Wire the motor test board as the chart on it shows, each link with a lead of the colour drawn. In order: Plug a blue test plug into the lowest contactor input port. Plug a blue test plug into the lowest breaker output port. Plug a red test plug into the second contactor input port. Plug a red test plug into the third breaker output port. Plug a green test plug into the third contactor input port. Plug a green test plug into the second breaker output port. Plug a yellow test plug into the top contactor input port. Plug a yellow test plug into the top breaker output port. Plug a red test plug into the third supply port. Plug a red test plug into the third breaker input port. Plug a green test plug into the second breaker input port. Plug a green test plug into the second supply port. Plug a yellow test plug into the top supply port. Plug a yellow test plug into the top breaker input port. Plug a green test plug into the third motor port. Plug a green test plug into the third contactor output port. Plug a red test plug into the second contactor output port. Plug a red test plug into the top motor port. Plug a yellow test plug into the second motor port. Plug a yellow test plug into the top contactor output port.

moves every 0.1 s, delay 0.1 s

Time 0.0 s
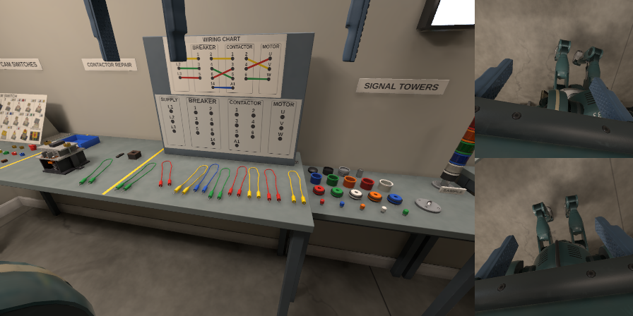C527 R541504299500600500591500458110e569477235 L470504323499600500591500458110e416485284 E525527

hold
R500497500 L500497500
R500490500e500491500 L500490500e500491500
R500482500e500482500 L500482500e500482500
R500475500e500477501 L500475500e501476500
R500474500e499478501 L500474500e502477500
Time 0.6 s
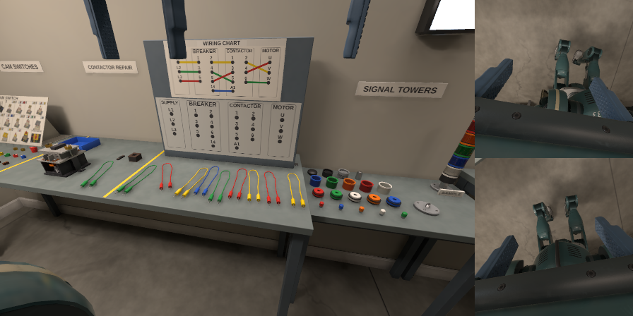C527 R541504299500600500591500458110e568478236 L470503323499600500591500458110e416486284 E525527

R500476500e499478501 L500476500e501478500
R500479500e500478500 L500479500e500478500
R500483500e502478498 L500483500e497479500
R500491500e502484498 L500491500e497486500
L500498500
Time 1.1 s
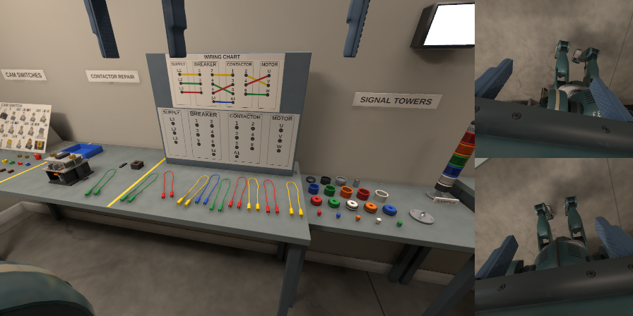C527 R541504300500600500591500458110e568478236 L470503323499600500591500458110e416485284 E525527

hold
hold
hold
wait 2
L502500500500500498500
L503500499499499495500
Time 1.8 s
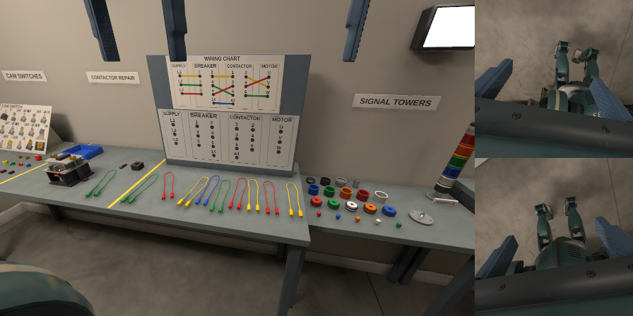C527 R541504299500600500591500458110e568477235 L470504323499600500591500458110e416485284 E525527

L505501498499499493500
L507501498499498490500e492503497
L510500497498498487500e490503495
L512499497497497484500e488505496
L514497496496496482500e486508497
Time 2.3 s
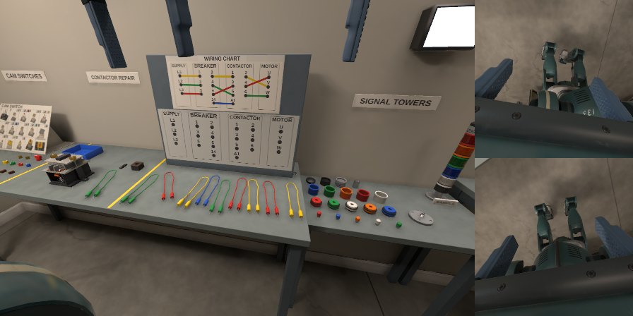C527 R541505300500600500591500458110e568477235 L473504322514599498591486460110e412486283 E525527

L516495495495495479500e485510497
L517491494493494476500e482511496
L518486494491494474500e481513496
L518481494490493472500e480514496
L518475494488492470500e479517496
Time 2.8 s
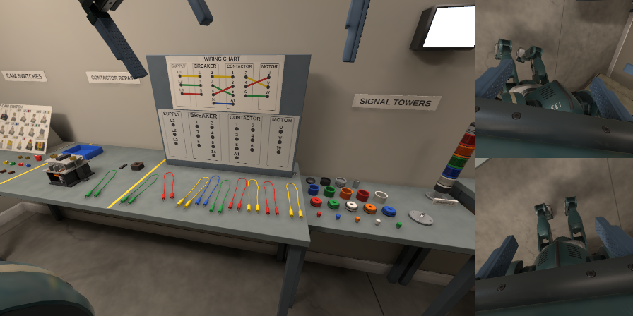C527 R541505300500600500591500458110e569477235 L481501320551586491581449472110e404491282 E525527

L516468494485491467500e478520496
L512462496481490465500e478522497
L506457499478490464500e478524498
L499452504475491464500e479526500
L492450509471491463500e480528501
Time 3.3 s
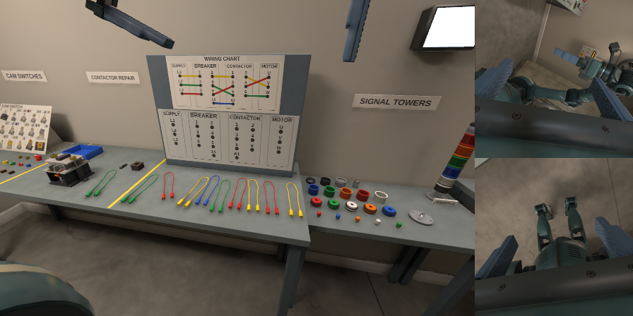C527 R541505299500600500591500458110e569477235 L488483317591539485540408505110e393502280 E525527

L484450515466492463500e481530502
L476453522463494463500e482532504
L469460530459496464500e484533506
L466470538456498465500e486535508
L466483545452500468500e489536510
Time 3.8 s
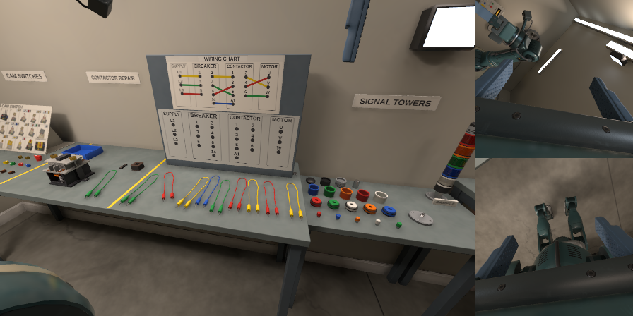C527 R541505300500600500591500458110e569477235 L479459327595468497477425562110e383517281 E525527

L469498550449503470500e492536512
L475515553447506473500e495534513
L486532553445509477500e497535515
L500548549444511481500
L514562541444513486500e504533521
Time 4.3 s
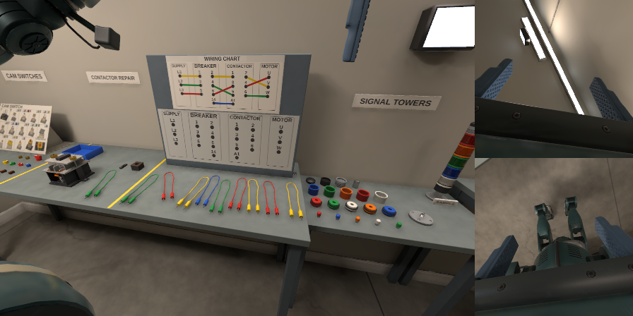C527 R541505299500600500591500458110e569477235 L464461352571441539466520592110e380535287 E525527

L528574531446514492500e507530521
L539583519448515500500e510527522
Re501499499 L545592508451514507500e512522522
L546598497456514515500e512518522
L542599489463514522500e514515522
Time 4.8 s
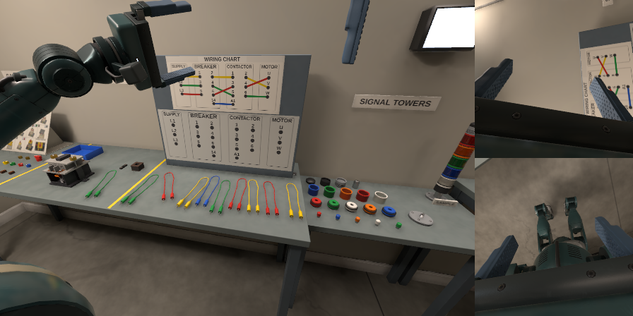C527 R541505300500600500591500458110e569477235 L479500366578485561487591539110e384550298 E525527

L533593484471513526500e515510521
L524587480477513528500e513505518
L516581477481514528500e512504516
L509573474484515527500e512503515
L503568470486516527500e515501516
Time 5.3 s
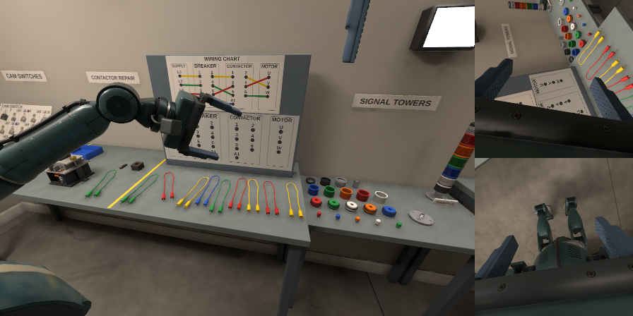C527 R541505299500600500591500458110e569477235 L494547358581547534450587498110e390554308 E525527

L497561467487517527500e514499515
L492553466487518526500e513497514
L487546467488518525500e512495513
L483539468489517523500e513495512
L480533470489517522500e511494511
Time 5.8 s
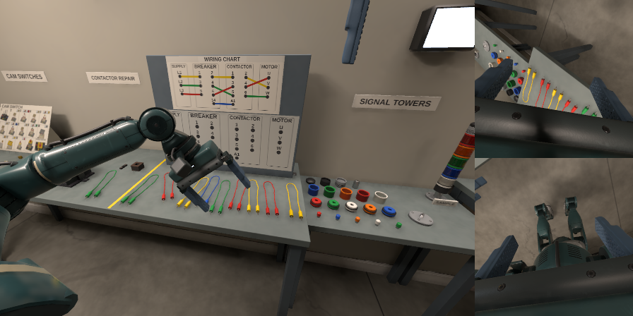C527 R541505300500600500591500458110e569477235 L493578341555584496416555502110e397554315 E525527

L478527473490517521500e512492511
L476521476491516520500e512494510
L476516479491514518500e509495508
L476512482492513517500e508494507
L477508485493512515500e508493507
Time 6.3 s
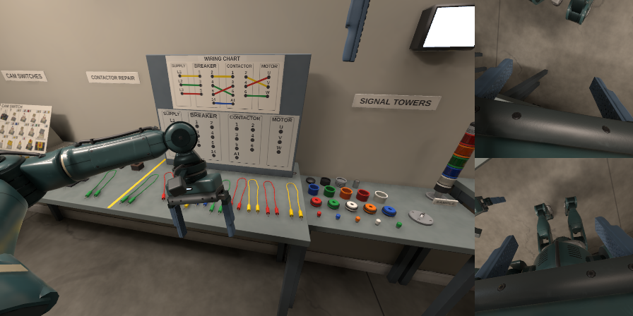C527 R541505299500600500591500458110e568477235 L481591327517594469405524521110e403551320 E525527

Re501500500 L479505487493511514500e507493505
L481503490494509512500e506495504
L483501492495508510500e505494503
L486500494495506509500e504495503
L489499495496505507500e505497503
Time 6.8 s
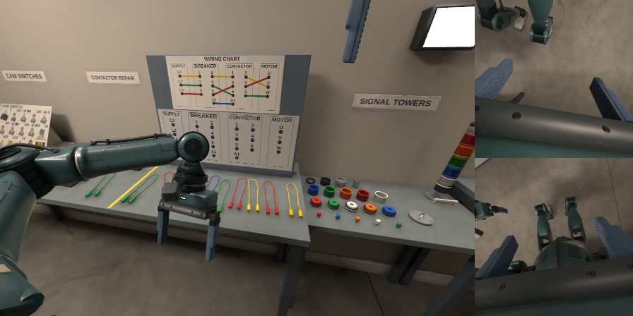C527 R541505299500600500591500458110e569477235 L471593321489590458407506537110e406547322 E525527

L492500497497504505500e503498502
L495500498499502503500
L497500499
hold
hold
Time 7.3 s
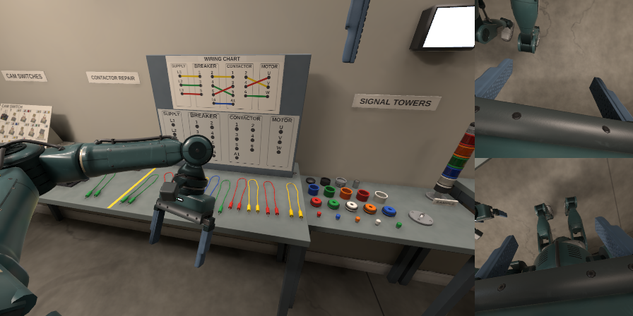C527 R541505300500600500591500458110e569477235 L467593319479587455409500542110e407546323 E525527

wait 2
R498501501500499502500
R494502503501498504500
R490504504501498507500
R485504505501497510500e503502502
R481505507501496513500e504502503
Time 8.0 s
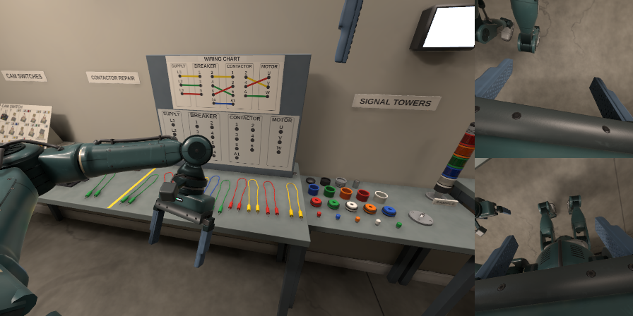C527 R538506300495600501592505460110e570478236 L467593319479587455409500542110e407546323 E525527

R476505509502496516500e507503504
R472503509503496519500e511505505
R468500509503496523500e513506505
R465496509502496526500e514506506
R463492510502498528500e516507507
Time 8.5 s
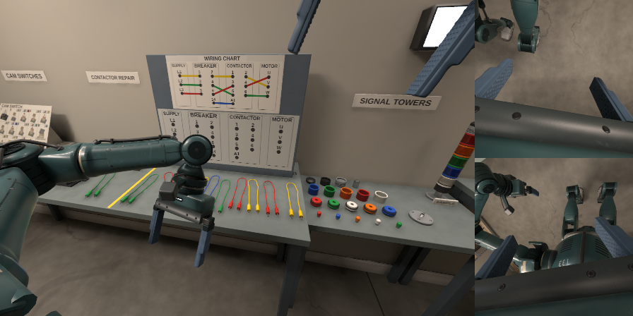C527 R525507304465594503588534467110e574479238 L467593319479587455409500542110e407546323 E525527

R463486510502500531500e517509507 L500500500499501500500
R464479511501502533500e518510507
R468471513499505536500e519511508 L500500500500500500500
R474465516497508537500e520512507
R482461520495511538500e521514507
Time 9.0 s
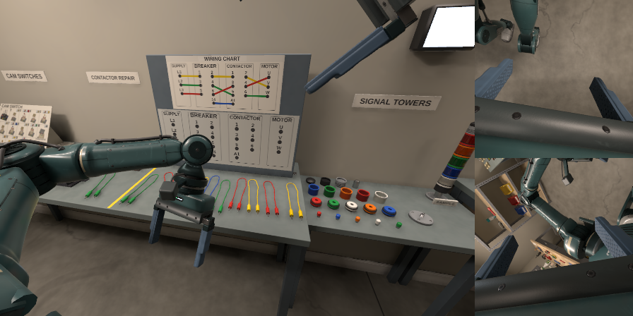C527 R506498310420560505556576467110e583484242 L467593319479587455409500542110e407546323 E525527

R491458525493513538500e522515507
R503459530490516538500e522517507
R514464536486519537500e523518506
R526472542481522536500e523520505
R535484546477523534500e523520505
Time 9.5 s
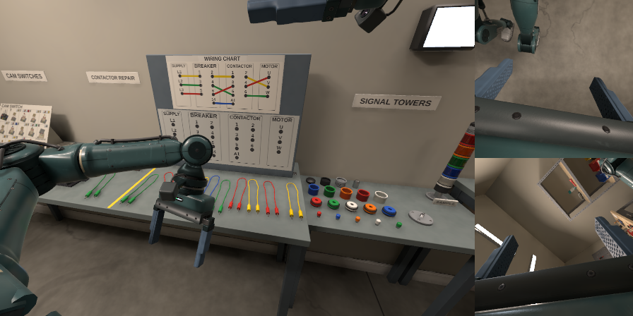C527 R504478324403501525488585448110e593492245 L467593319479587455409500542110e407546323 E525527

R543499548473523532500e522522504
R547516547469523528500e522522503
R549533543465522525500e521523502
R546549535462520521500
R541566526458517518500e520525500
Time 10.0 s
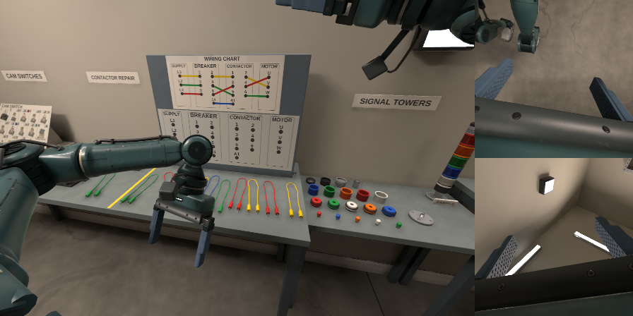C527 R525481347430479568429531436110e605503247 L467593319479587455409500542110e407546323 E525527

R534578513455514515500e518522498
R524585497454510511500e517521496
R518588482454506508500
R521589473456505503500
R532586469460506497500
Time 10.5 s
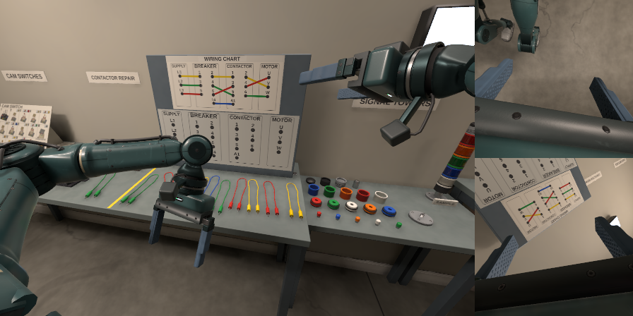C527 R541521351448528581416467457110e614516246 L467593319479587455409500542110e407546323 E525527

R543584466463508493500e516523489
R547579460465508492500e516525487
R545572452465509494500e516525484
R539564445465509496500e514523483
R535556440466509497500e512521483
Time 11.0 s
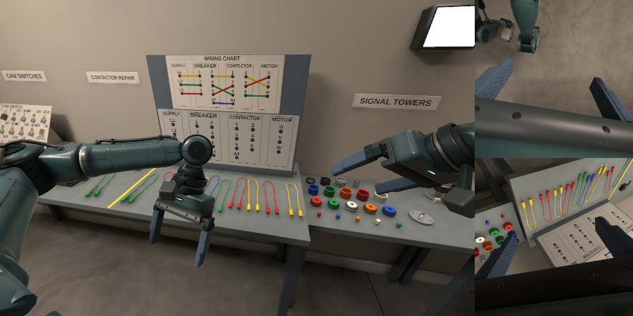C528 R561562331462577551409458496110e623527239 L467593319479587455409500542110e407546323 E525527

R531548438467507497500e511520482
R528540437469506496500e509518483
R525533438471505496500e508516482
R522525441473505496500e506514484
R520519446475504496500e505512485
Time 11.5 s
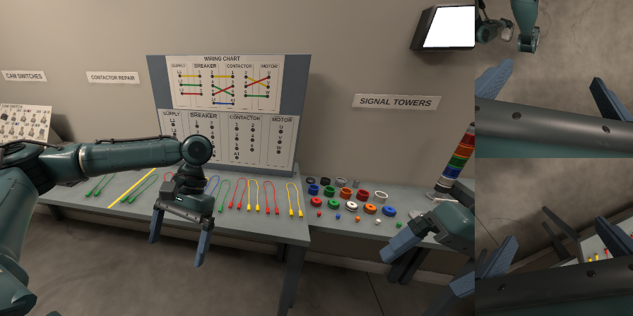C527 R577585299471595506409470528110e629538229 L467593319479587455409500542110e407546323 E525527

R518514451477503496500e504512487
R516510455480502496500e503510488
R513507461482501497500e503507488
R511504466485501497500e502506490
R509502472487500497500e502505491
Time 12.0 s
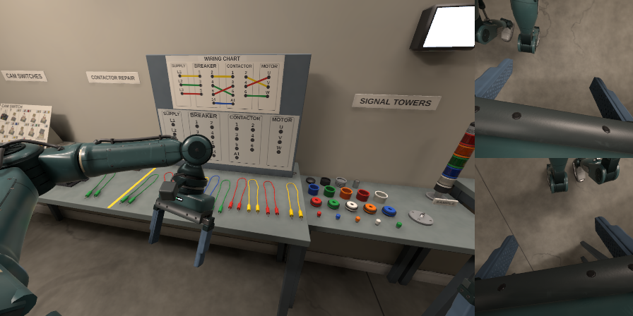C527 R586592274476592470409490541110e631543222 L467593319479587455409500542110e407546323 E525527

R508501478490500498500e501505494
R506501484492500499500e501503495
R504500489495500499500e501502495
Re500501499
R500500499
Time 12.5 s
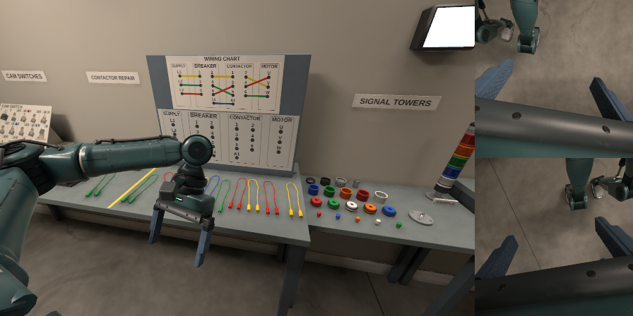C527 R589593263479587455409499542110e631545218 L467593319479587455409500542110e407546323 E525527

hold
hold
B502501501
B507504503
B516510506
B525516510
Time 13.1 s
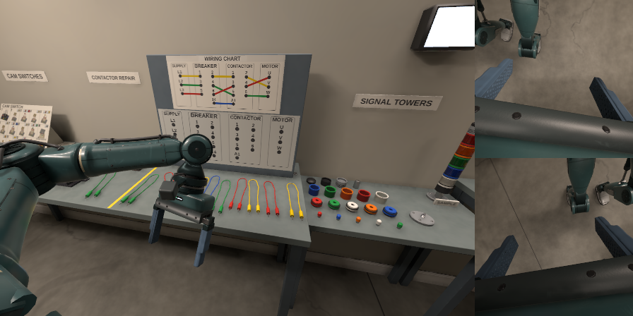C527 R589593262479587455409500542110e631545219 L467593319479587455409500542110e407546324 E525527

L500501502 B534521514
B541526517
B548530519
B552534521
B557537524
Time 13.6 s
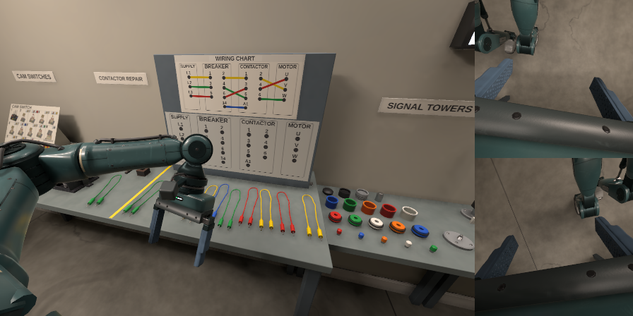C527 R589593262479587455409500542110e631545218 L467593319479587455409500542110e407546323 E525527

B559538525
B560538525
B559538524
B557537523
B554535522
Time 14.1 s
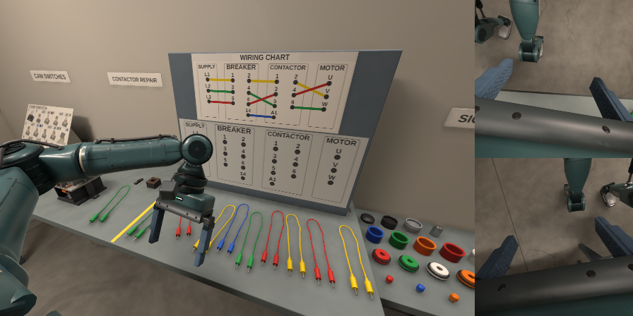C528 R589593262479587455409500542110e631545218 L467593319479587455409500542110e407546323 E525527

B550532521
B544528519
B538524516
B530518512
B521513508
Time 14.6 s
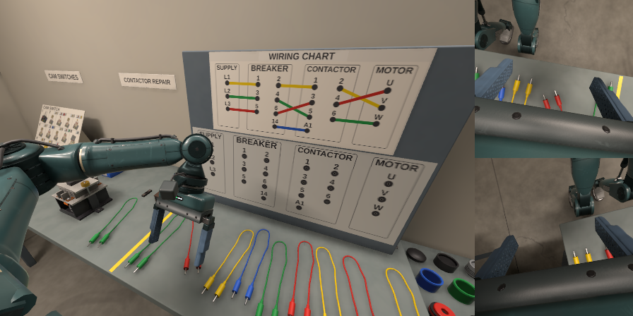C528 R589593262479587454409500542110e631545218 L467593319479587455409500542110e407546323 E525527

B511507504
hold
hold
hold
hold
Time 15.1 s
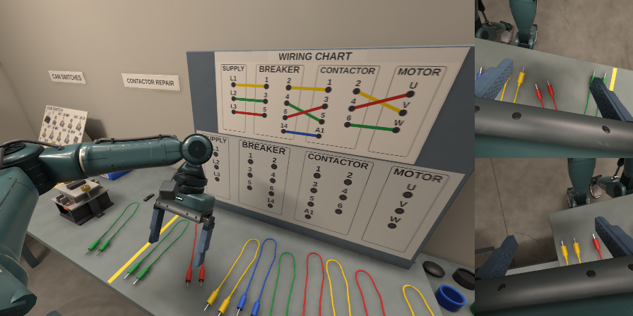C527 R589593262479587455409500542110e631545218 L467593319479587455409500542110e407546323 E525527

hold
E493505
E471520
E441540
E416557
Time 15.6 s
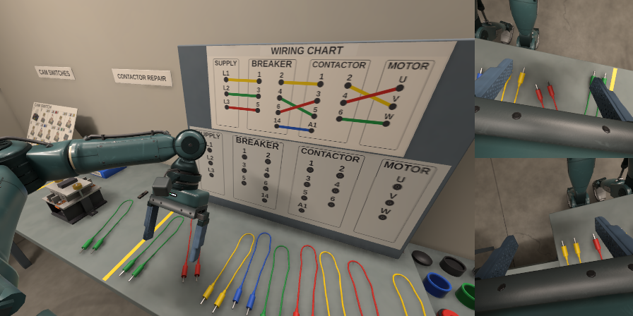C530 R587592267482587454407500537110e632545226 L462592317482587454407500537110e402545318 E522529

E410561
E428549
hold
hold
hold
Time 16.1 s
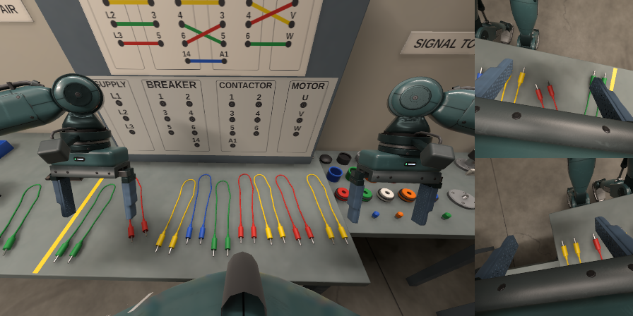C544 R568587297499587450400500501110e625540274 L433587299500587450400500501110e377540278 E501543

hold
hold
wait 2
R493502500500500500460 L500501500500500500460
R484504500500500500460 L501503501500500500460
R469508500500499500460 L501506502500500500460
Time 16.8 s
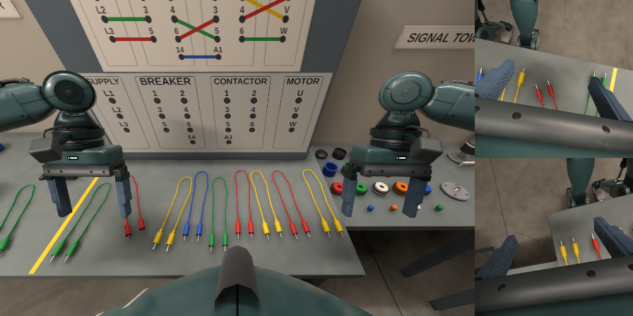C544 R566587298500587450400500500103e624540276 L433587298500587450400500500100e376540277 E500544

R456512501500499500460 L501508502500499500460
R448515501500499500460e470503537 L501509502500499500460
R444516501500499500460e465502538 L502510503500499500460
R444516502500499500460 L503511503500499500460
R444516503500499500460 L503511503500499500466
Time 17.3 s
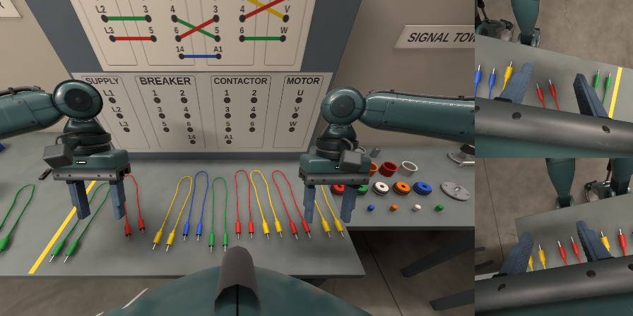C544 R542593298502587450400501497058e611540292 L433591299501587450400500499055e377541278 E500544

R443517504500499501467 L503511503
R444518505500499501500e451509528 L502512503
R445518507 L502513503500499500500
R446518508501499500500 L503513503
R446519509 L503514504500499500500
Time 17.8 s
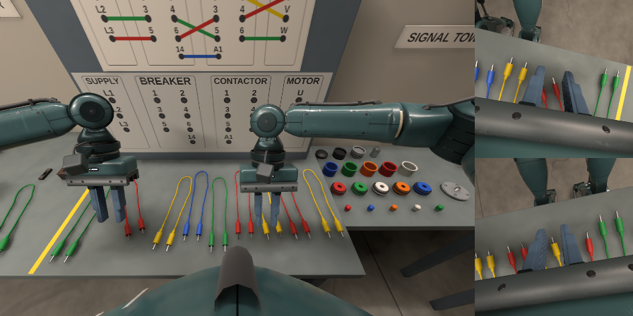C544 R513603301503586449400500496020e586546308 L435598301501587450400500497026e378544280 E500544

R446519511501499501500e447512511 L503515504500499500500
R447520513e445511507 L503516504500498500500
R449521516e444511503 L503516504
R457520516 L503516504
R465517516 L503514504500499500500
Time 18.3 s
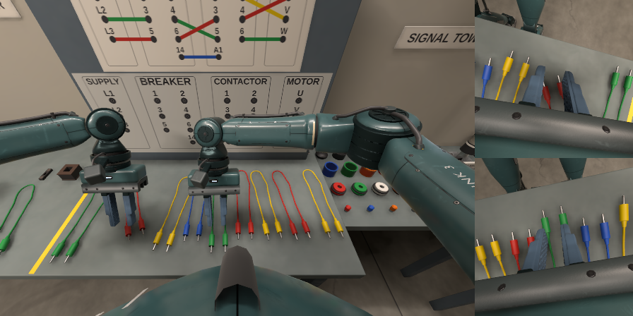C544 R485613307503586450400500494020e558553313 L436606303502586450400500495026e380547282 E500544

R476512512 L503510503
R486507509 L502506502
R495503505 L501503501
hold
R500500501
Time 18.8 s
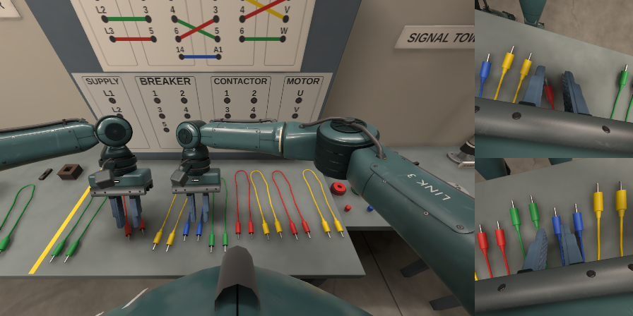C544 R476617311503587450400500494020e544556312 L437610304503586450400500494026e381549283 E500544

hold
R500501500
R499503497
R499506494500502499500
R498509492500503499500
R497512492500504500500
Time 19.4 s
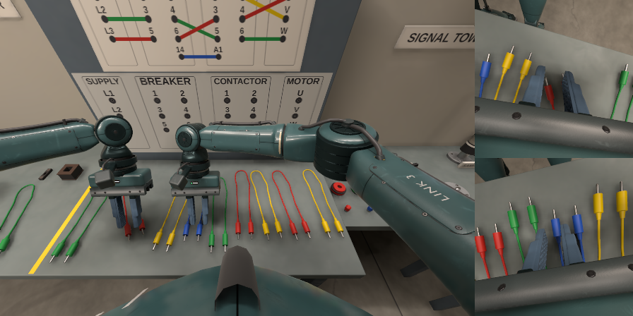C544 R476619310502587450400500496020e544557312 L437610304503586450400500494026e381549283 E500544

R498514494
R500514497
R500510499
R500507500
hold
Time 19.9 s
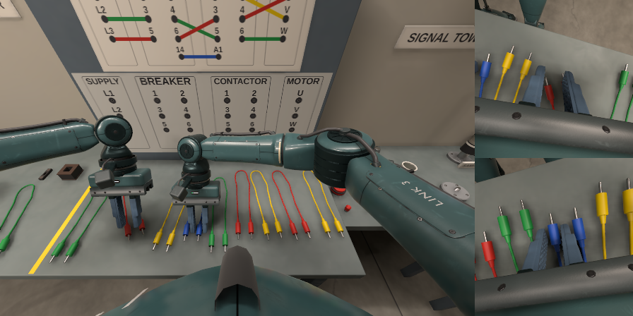C544 R475625308501587450400500499020e544561311 L437610304503586450400500494026e381549283 E500544

hold
hold
R500501500
R500500500500500500480
Re499496501
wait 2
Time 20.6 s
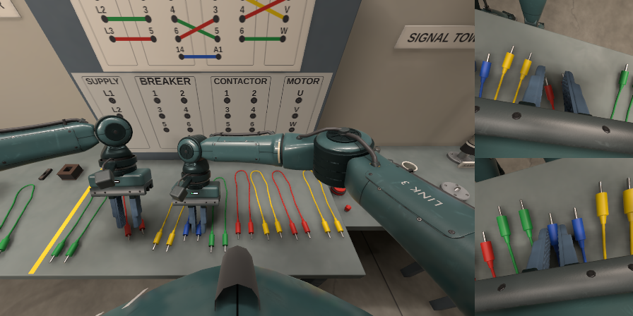C544 R475625308501587450400500499013e544561311 L437610304503586450400500494026e381549283 E500544

R500499500
R501491500500500503500 L501500500
R504482501500500506500 L503500500
R509479502500499514500 L508501500
R513482501500498521500 L512502501
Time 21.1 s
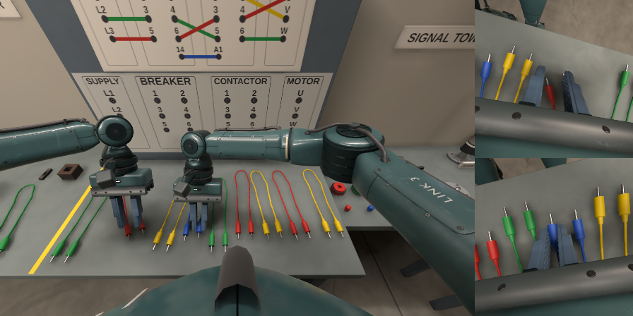C544 R476621308496587450400494498012e547559312 L438610304503586450400500494026e381549284 E500544

R516487501499498526500 L518504502500501500500e510501512
R517491501499498527500 L523505503e515500517
R517495501498498527500 L532506504501502500500
R516496501498498526500 L539507504501502500500
R513497501499499522500e534518484 L543507504500502500500
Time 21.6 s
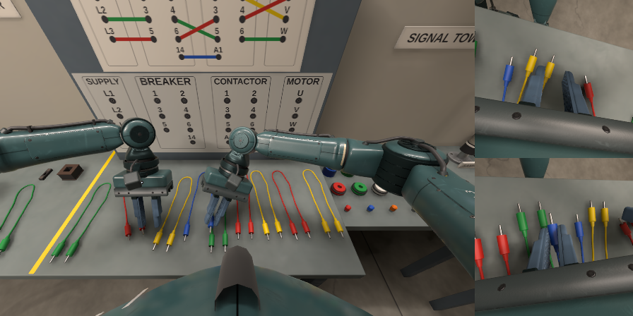C544 R484615308459575448413450495012e574565309 L450612306502587450400500496026e388550291 E500544

R510498501499499516500 L541508504500502500500
R505499500499499509500 L531506504
R502500500 L519504502
R500500500500500501500 L509501501
hold
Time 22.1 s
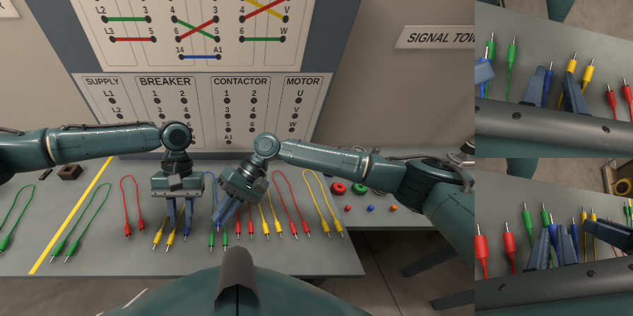C544 R488614309446564446426433495012e584572303 L466615307500587450400500499026e401553301 E500544

hold
hold
L500505501
L500510502
L500515502
L500517502500500499500e503505501
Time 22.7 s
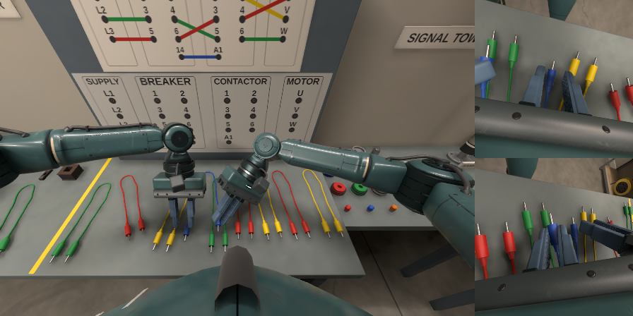C544 R488614309445564446426433495012e584572303 L467617308501587450400500499026e402555301 E500544

L500518501
L500517500
L500512500
L500507501
L500503500
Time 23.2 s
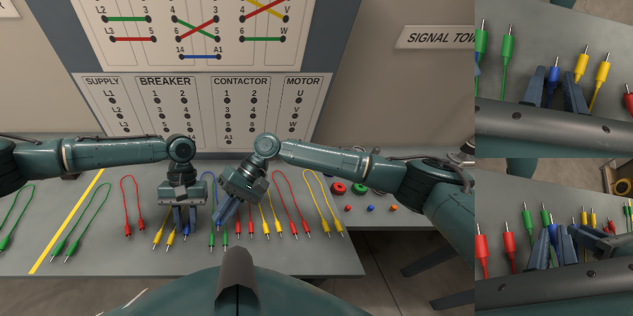C544 R488614309445564446426433495012e584572303 L467625308501587450400501498026e403558301 E500544

hold
hold
hold
L500500499500500500474
hold
hold
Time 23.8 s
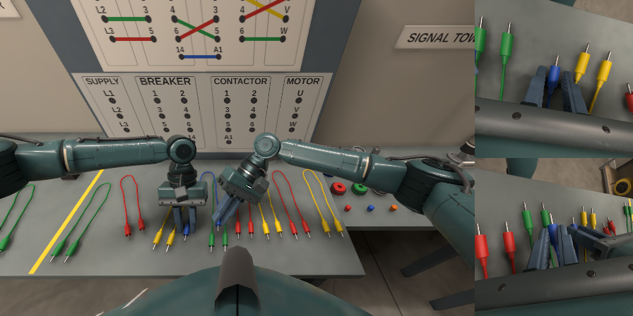C544 R488614309445564446426433495012e584572303 L467626308501587450400500498019e403558301 E500544

hold
R500498500 L500499499
R502491499 L499490499
R504481498500502498500 L497478498500499500500
R505470496500505493500 L491462496500496500500
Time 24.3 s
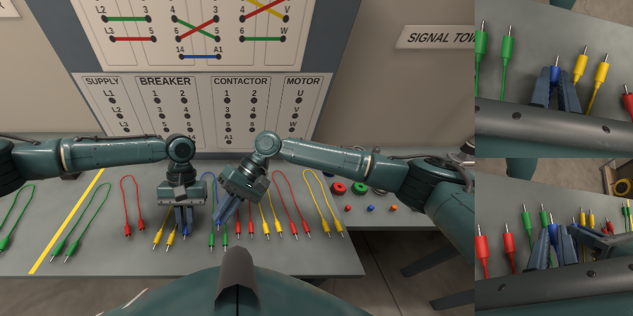C544 R488612308445564446426433495012e585571303 L466623308501587450400501498012e403558301 E500544

R505462494500508488500e509467507 L484450493500492500500e476475487
R505461491499513482500 L477446491500489500500e470473480
R505465491498518479500 L473449491499485500500e466475473
R504470493496524478500 L475456493499479500500
R503474496494529480500 L481462495499473500500
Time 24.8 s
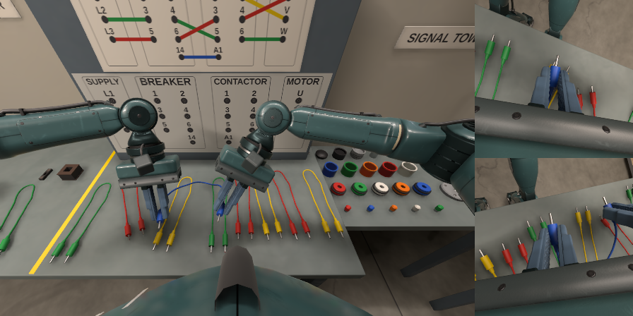C544 R491594305455578457411457515012e588555307 L456598304511587452402501479012e389546293 E500544

R503478499493533483500 L488469498499469500500
R502480501492535487500e507471497 L493475500499466500500
R502483502492537490500 L498480503500464500500
R502485503492538492500 L500484504500463500500
R502487505492538494500 L502487505500462500500
